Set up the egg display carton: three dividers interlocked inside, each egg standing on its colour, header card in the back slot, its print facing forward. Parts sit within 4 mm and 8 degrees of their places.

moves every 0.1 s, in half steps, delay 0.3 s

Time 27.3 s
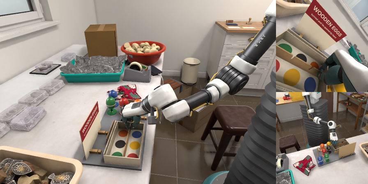C531 R490624383488598514404485523000t515540624i517554626m506545563r490543556l478542551e594579401

R523446472494500501500t500493500i499507500m500499507r500499503l500499503
R540450448489500502500t500496500i499503500m500499505r500498507l501498506
R552460432485500503500r500499504l500500503
R553470430487500503500m500499504r500500504l500500503
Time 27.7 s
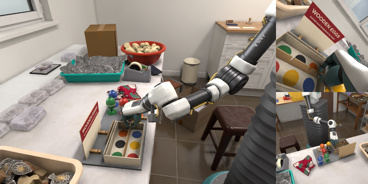C531 R490620382488598514404485523002t515535624i517559626m506545564r490543557l478541551e594579402

R543482444487500501500r500500502l500500502
R530488459492500500500r500500502
R517496479m500500502r500500502
Rm500501502r500500502l500500501
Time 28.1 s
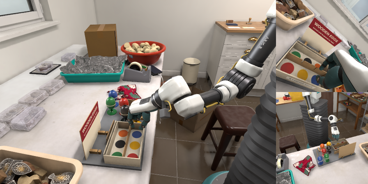C531 R498613371486599506404485525007t515531624i516562626m506543569r490541563l478540557e600582397

Rr500499501
Rr500499501
Rl501499501
R502506498
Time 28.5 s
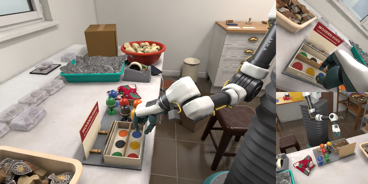C531 R502612365486599502404486525007t515531624i516562626m506543573r490541566l478540559e603582393

R500524498
R500540498
R500546498
R502542498
R502536498
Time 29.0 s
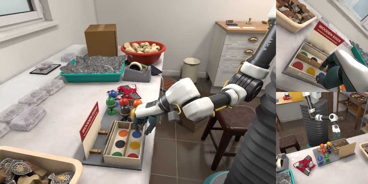C531 R502614365486599502404486525007t515531624i516562626m506543574r490540566l479539560e604583393

R502524498500498502500
hold
hold
hold
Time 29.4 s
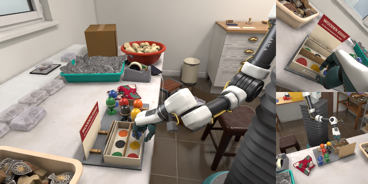C531 R502622365487599502404486525007t515531624i516562626m506543574r490540566l479539560e605583393

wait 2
Rt500505500i500495500
hold
Rt500505500i501494500
Rt500505500i501494500
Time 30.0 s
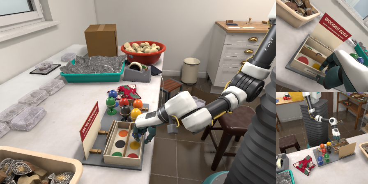C531 R502624365486599502404486524007t515531624i516562626m506543574r490540566l479539560e605583393

Rt500505500i501494500
Rt500505500i501495500
R506498499t500502499i500497499
R515498499t500506498i501493498m500500499r500500499l500500499
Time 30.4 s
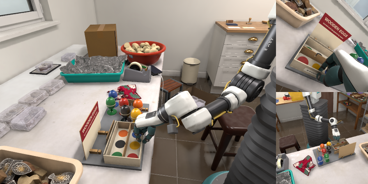C531 R502624365486599502404486524000t515537625i516555626m506543574r490540566l479539560e605583393

R523498497t500509496i501490496m500500497r500500497l500500497
R528496496t501508497l501500497
R528496496t501509497i502490496m500500497r500500497
R523496497m500500497r500500497l501501497
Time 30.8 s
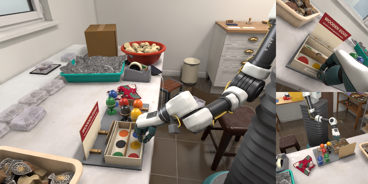C531 R503624365486599502404486524000t515539624i517553626m506544574r490540566l479539559e606583393

R517496498m500500497r500500497
R511498498m500500497r500500497l500500498
Rm500500497r500500497l500500498
hold
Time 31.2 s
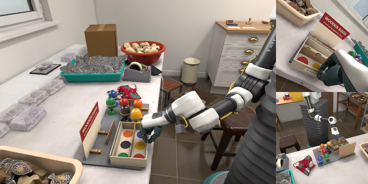C531 R508624364486599502404486524000t515539624i517552626m506544569r490540562l479539555e610584393

Rm500500497r500501497l500501498
hold
hold
Rt500505499i500495499
R500494498t501500500i500499500m500500501r500499501l500500501
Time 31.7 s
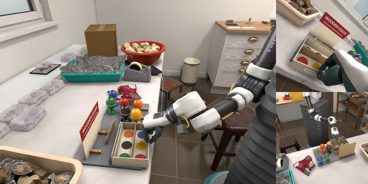C531 R509624364486599502404486524000t515539624i517552626m506544565r491540558l479540552e611584393

Rt500498500i500502500
R502492498t500496500i500504500
R502484498t500493499i499511499m500500503r500500502l500500502
R502470498t500493499i498513498m500500506l501498503
R502460498t500496500i498509498m500500506r499501505l501498503
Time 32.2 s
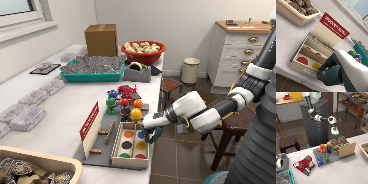C531 R509624364486599502404486524000t515537625i517552626m506544565r491540558l479540552e611584393

R502458500t500499500i499503500m500500505r499500504l501498503
R502470500l500500502
Rt500501500m500500502r500500502l500500502
Rm500500502r500500502
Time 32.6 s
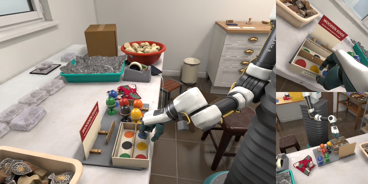C531 R509619364486599502404486524008t515530624i516563624m506544570r491540561l479539555e611584393

Rr500500502l500500501
Rr500500502l500501501
Rt500499501i500502501m500500501
Rt500490502i500513502m499501511
Rt500475502i502526502m498513533
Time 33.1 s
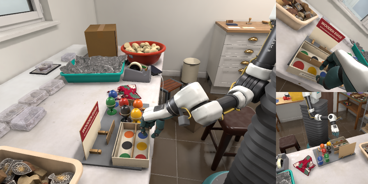C531 R509616364486599502404486524007t515531624i515563625m506543574r490540565l479538559e610584393

Rt500464499i505535499m498542547
Rt500467497i508530497m500554538
Rm502548517l500500501
Rt500491498m502528502
Rm501512499
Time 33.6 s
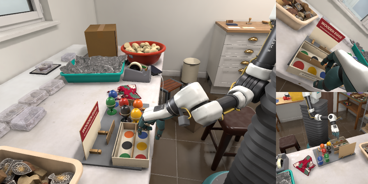C531 R509616364486599502404486524049t515509627i517589628m504556609r490540566l479539559e610584393

hold
R491490504500500498500t500511501i500489500m500489499
R477480513498498498500m500488500
R454464525499496496500t500514501i500489500m500488500
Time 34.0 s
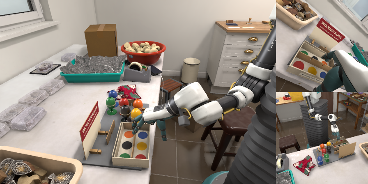C531 R509616364486599502404486524096t515488623i524604625m506606626r490540566l478539560e610584393

R434450537499494494500t500512500i500489500m500488500
R421440544500494492500t500512500i500488500m500488500
R413434550500492492500t500512500i500489500m500488500
R413434550500492492500t500511500i500489500m500488500
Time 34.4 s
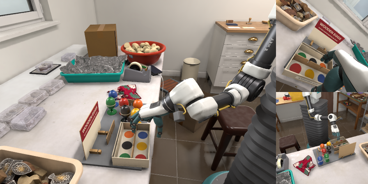C531 R505613367487599501404488523079t515500624i523592625m506595625r490540566l478539560e605583396

R413432550500492492500t500510500i500488500m500488500
R415434549500492492500t500509500i500488500m500488500
R420438546500492492500t500509500i500487500m500488500
R436456537499494494500t500510500i500494500m500490500
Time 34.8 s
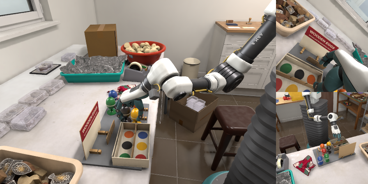C531 R488602376493600500402493518050t515514625i523578626m506579625r490540566l478539560e587576404

R455480527501496496500t500510500i500495500m500495500
R479500514500498498500t500504500m500497500
hold
Rt500505498i500496499m500496499r500500499l501500499
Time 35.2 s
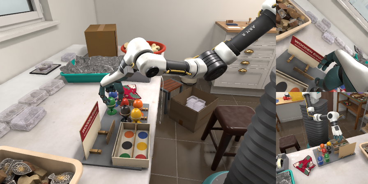C531 R473591385499600500401499513024t515526625i524563626m506564625r490540566l478539560e571565407

Rt500502500i500499500m500499500r500501500l501500500
hold
R502500500
R502520498i500501500m500501500
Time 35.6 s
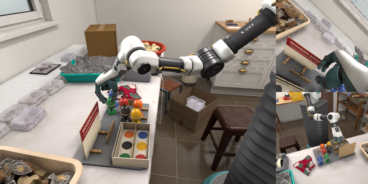C531 R469591387500600500401500512015t515531624i524561626m506561625r490540566l478539560e569563407

R502542498
R504560499
R502562498
R502562498
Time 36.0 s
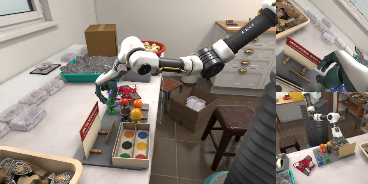C531 R469593387500600500401500512014t515532625i524561626m506561625r490541566l479539560e569563407

R502556498
R504554501
R504554501
R504554501
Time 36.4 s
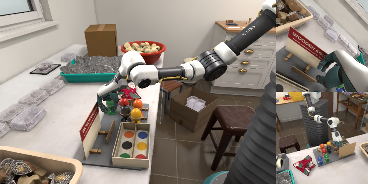C531 R469605387500600500401500512014t515532625i524561626m506561625r490541566l479539560e571565405

R502552498
R502546498
R502536498
R502518498
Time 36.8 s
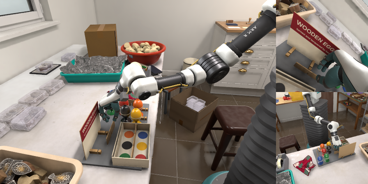C531 R470617387501600500401501512014t515532625i524561626m506561625r490541566l479539560e573566402

R502504498
hold
hold
hold
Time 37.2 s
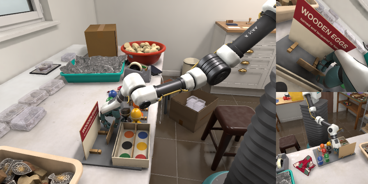C531 R470625387500600500401500512014t515532625i524561626m506561625r490541566l479539560e572567400

hold
R502494500
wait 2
Rt500506500i500494500m500495500
hold
Rt500506500i500494500m500495500
Rt500506500i500494500m500495500
Rt500506500i500495500m500495500
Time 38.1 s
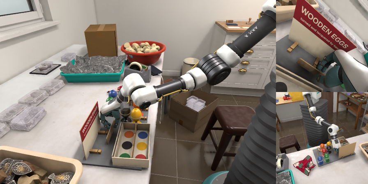C531 R469625387500600500401500512009t515535625i524559626m506559625r490541566l479539560e572567400

Rt500502499m500497499
R504496499t501509497i499496498m500497498r500500499l500500499
Rt502516493i498493496m500495496r500500497l500500497
Rt502521492i498491496m499493496
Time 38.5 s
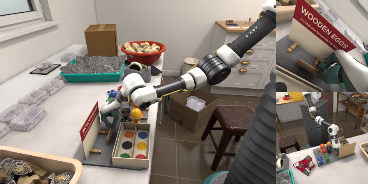C531 R469625387500600500401500512000t515539626i524553627m506554626r490541566l479539560e572566400

Rm499492496r500500497l501500497
R502492500i497490496r500500497l501501498
R502488500l501501498
R502474500r500500497l500500498
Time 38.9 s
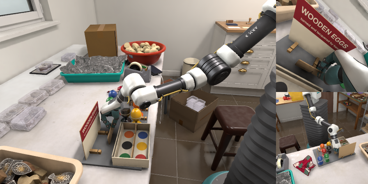C531 R470625387500600500401500512000t515541624i525553626m506554625r490541564l479539557e573567400

R504458499
R505436495500492502500r500500497l500500498
R510424490500482502500
R516428481500468502500
